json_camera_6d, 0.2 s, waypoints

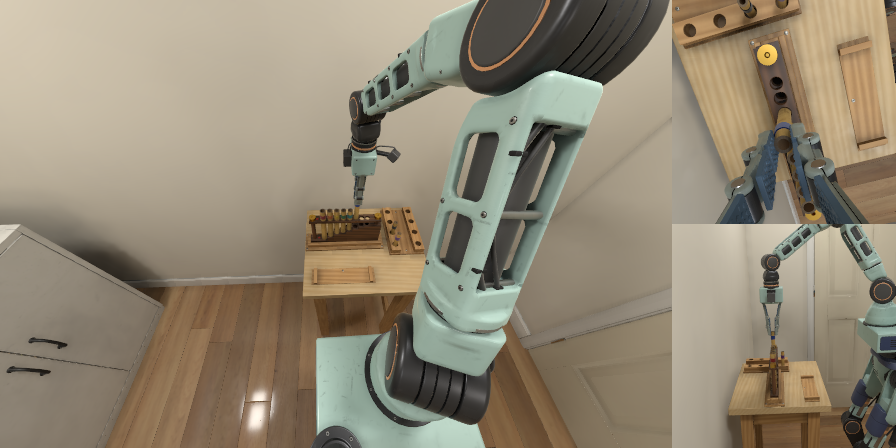R 71 -87 715, 0 62 79, 3 79 -62, 15. Base. Camera 761, 0 -62 -78
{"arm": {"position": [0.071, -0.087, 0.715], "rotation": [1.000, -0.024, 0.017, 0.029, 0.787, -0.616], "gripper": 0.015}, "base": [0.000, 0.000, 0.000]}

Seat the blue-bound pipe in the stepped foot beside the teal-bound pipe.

{"arm": {"position": [0.071, -0.074, 0.733], "rotation": [1.000, -0.025, 0.017, 0.030, 0.788, -0.615], "gripper": 0.009}, "base": [0.000, 0.000, 0.000]}
